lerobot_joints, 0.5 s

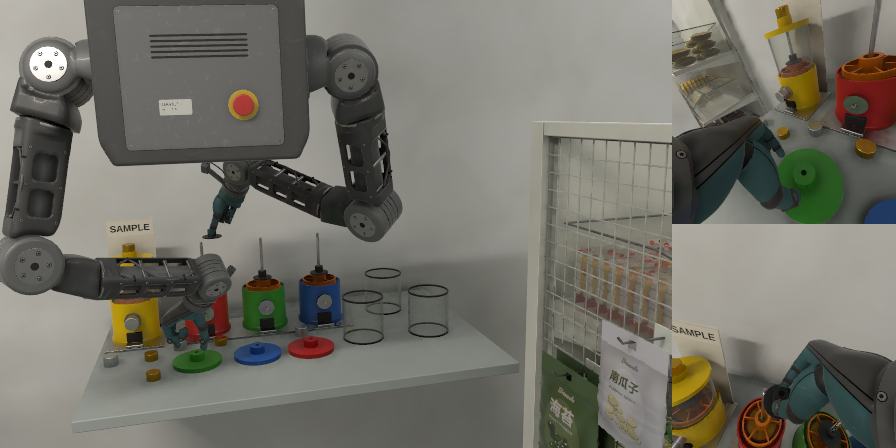R joints 20 16 -49 110 7 -71 65, 481 47 280, 2 41 -91, 100 -3 1, 7, tips 15 30 124, 16 60 125, 7 44 63, -10 42 56. L joints -14 17 -55 101 -40 -90 131, 269 99 58, 24 -11 -97, -42 -91 0, 33, tips 15 -13 124, 15 -80 125, 6 -43 74, -10 -40 66. Torso joints 576. Base. Camera -1067 -79 572, 97 -12 -19, -13 -99 -3
{"right_j1.pos": 20.1, "right_j2.pos": 16.1, "right_j3.pos": -48.9, "right_j4.pos": 110.2, "right_j5.pos": 6.6, "right_j6.pos": -71.1, "right_j7.pos": 65.3, "right_grip.pos": 7, "right_thumb_x.pos": 15.2, "right_thumb_y.pos": 30.3, "right_thumb_z.pos": 124.0, "right_index_x.pos": 15.5, "right_index_y.pos": 59.8, "right_index_z.pos": 125.4, "right_middle_x.pos": 6.8, "right_middle_y.pos": 44.0, "right_middle_z.pos": 63.2, "right_ring_x.pos": -10.0, "right_ring_y.pos": 42.3, "right_ring_z.pos": 56.0, "left_j1.pos": -13.6, "left_j2.pos": 16.9, "left_j3.pos": -55.3, "left_j4.pos": 101.0, "left_j5.pos": -40.1, "left_j6.pos": -90.2, "left_j7.pos": 131.0, "left_grip.pos": 35, "left_thumb_x.pos": 15.1, "left_thumb_y.pos": -13.4, "left_thumb_z.pos": 124.2, "left_index_x.pos": 14.5, "left_index_y.pos": -80.4, "left_index_z.pos": 125.3, "left_middle_x.pos": 6.0, "left_middle_y.pos": -43.4, "left_middle_z.pos": 73.9, "left_ring_x.pos": -9.9, "left_ring_y.pos": -40.1, "left_ring_z.pos": 65.7, "t1.pos": 575.7, "forward.pos": 0.0, "left.pos": 0.0, "turn_left.pos": 0.0}

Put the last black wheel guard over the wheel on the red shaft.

{"right_j1.pos": 24.8, "right_j2.pos": 12.8, "right_j3.pos": -50.3, "right_j4.pos": 102.5, "right_j5.pos": 11.8, "right_j6.pos": -66.8, "right_j7.pos": 59.5, "right_grip.pos": 0, "right_thumb_x.pos": 17.3, "right_thumb_y.pos": 49.6, "right_thumb_z.pos": 118.0, "right_index_x.pos": 19.1, "right_index_y.pos": 40.5, "right_index_z.pos": 118.1, "right_middle_x.pos": 6.7, "right_middle_y.pos": 44.0, "right_middle_z.pos": 63.1, "right_ring_x.pos": -10.0, "right_ring_y.pos": 41.9, "right_ring_z.pos": 56.7, "left_j1.pos": -13.5, "left_j2.pos": 17.0, "left_j3.pos": -55.3, "left_j4.pos": 101.1, "left_j5.pos": -40.0, "left_j6.pos": -90.2, "left_j7.pos": 131.0, "left_grip.pos": 35, "left_thumb_x.pos": 14.5, "left_thumb_y.pos": -13.4, "left_thumb_z.pos": 124.2, "left_index_x.pos": 14.5, "left_index_y.pos": -80.6, "left_index_z.pos": 125.3, "left_middle_x.pos": 5.8, "left_middle_y.pos": -43.5, "left_middle_z.pos": 73.7, "left_ring_x.pos": -9.9, "left_ring_y.pos": -40.1, "left_ring_z.pos": 65.4, "t1.pos": 575.5, "forward.pos": 0.1, "left.pos": 0.0, "turn_left.pos": 0.0}
